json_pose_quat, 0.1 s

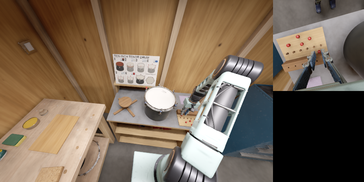R 485 -243 73, 0 0 -100, 0 100 0, 23. Base. Camera 0 144 808, 70 7 -71, 11 -99 0
{"arm": {"position": [0.485, -0.243, 0.073], "rotation": [0.002, 0.001, -1.000, -0.001], "gripper": 0.023}, "base": [0.000, 0.000, 0.000]}

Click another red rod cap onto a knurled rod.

{"arm": {"position": [0.487, -0.243, 0.059]}}
